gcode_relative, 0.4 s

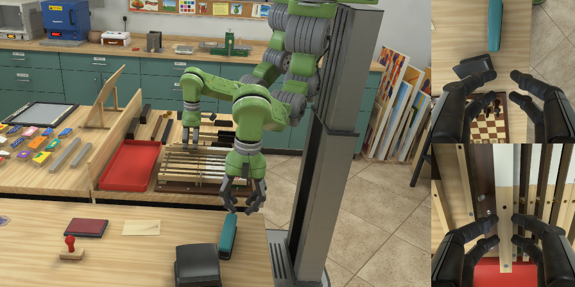R 426 98 74, 0 0 -100, 0 100 0, 17, tips 18 -13 146, 18 19 146, -18 20 146, -18 -13 146. L 264 585 171, 0 0 -100, -100 10 0, 18, tips 19 17 147, 18 -17 146, -18 -17 146, -18 17 146. Base. Camera 338 1279 677, 0 -90 -45, -100 -2 6

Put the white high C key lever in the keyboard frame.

T1 G91 G1 X-0.2 Y-1.2 Z-1.0 A0.0 B0.0 C0.0 S1.7
